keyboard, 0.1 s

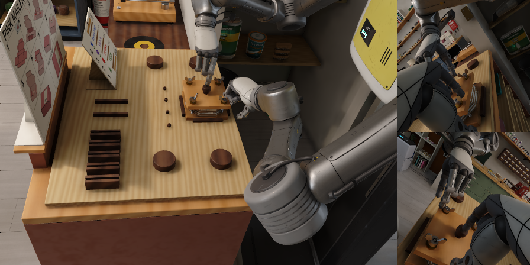R 96 632 914, 0 98 -19, 4 -19 -98, 33, tips 13 17 134, 16 85 135, 7 48 81, -11 43 71. L 184 653 813, -16 94 30, 45 34 -83, 35, tips 13 -17 135, 16 -89 135, 7 -47 80, -11 -44 71. Base. Camera 735, 8 69 72, 99 -11 0

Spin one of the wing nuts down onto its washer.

R> x1 L> a2 s4 x3
